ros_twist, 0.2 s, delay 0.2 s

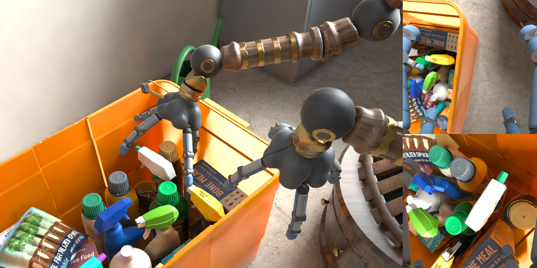R 763 -123 317, 46 27 -84, -72 -43 -54, 195, tips 0 -110 179, 143 0 160, -5 114 177, -146 0 157. L 480 121 472, 9 -35 -93, -99 -11 -5, 195, tips 0 110 179, 110 0 179, 0 -110 179, -110 0 179. Camera 649 754 1187, 0 -74 -68, -100 1 -1

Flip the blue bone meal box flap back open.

right_twist: {linear: {x: -0.236, y: 0.098, z: 0.004}, angular: {x: -0.06, y: 0.11, z: 0.00}}
right_gripper: {position: 0.195}
right_thumb: {thumb_x: 0.000, thumb_y: 0.000, thumb_z: 0.000}
right_index: {index_x: 0.000, index_y: 0.000, index_z: 0.000}
right_middle: {middle_x: 0.004, middle_y: -0.005, middle_z: 0.000}
right_ring: {ring_x: 0.000, ring_y: 0.000, ring_z: 0.000}
left_twist: {linear: {x: 0.000, y: 0.000, z: 0.000}, angular: {x: 0.00, y: 0.00, z: 0.00}}
left_gripper: {position: 0.195}
left_thumb: {thumb_x: 0.000, thumb_y: 0.000, thumb_z: 0.000}
left_index: {index_x: 0.000, index_y: 0.000, index_z: 0.000}
left_middle: {middle_x: 0.000, middle_y: 0.000, middle_z: 0.000}
left_ring: {ring_x: 0.000, ring_y: 0.000, ring_z: 0.000}
